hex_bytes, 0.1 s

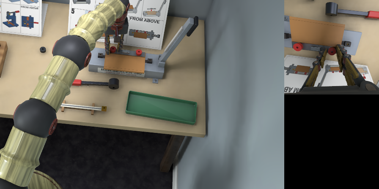R 55 1571 1118, -1 100 0, -99 -1 -12, 33. Camera 1665, 10 86 49, 99 -11 0

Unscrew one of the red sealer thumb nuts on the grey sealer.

8068058027FF7FCAABBF6
